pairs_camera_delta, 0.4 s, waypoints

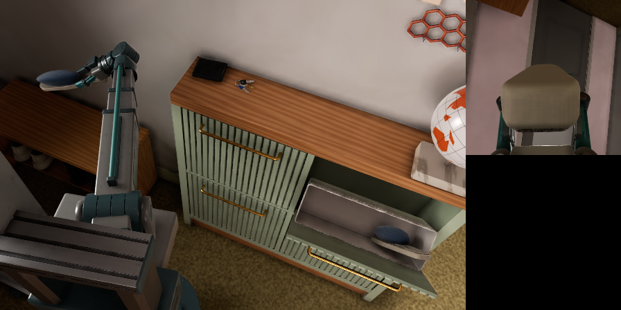R -565 -285 1462, -86 27 44, 4 89 -45, 47. Base. Camera 2031, 5 -58 -81

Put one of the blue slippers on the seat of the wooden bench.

position x=-45 y=+71 z=+137 rotation rx=-4.2 ry=+7.9 rz=+6.5 grip=-8 | base forward=+0 left=+0 turn_left=+0.0
